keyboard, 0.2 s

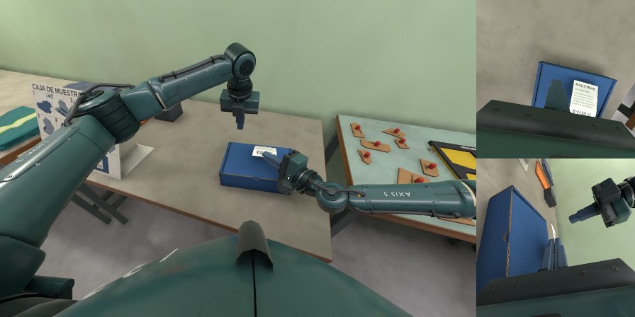R 90 357 354, -60 14 79, 3 -98 19, 0. L 8 315 463, 3 98 19, 99 0 -16, 0. Base. Head 4 46. Camera 497, 0 72 69, 100 0 0

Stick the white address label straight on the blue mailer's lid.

R> x1
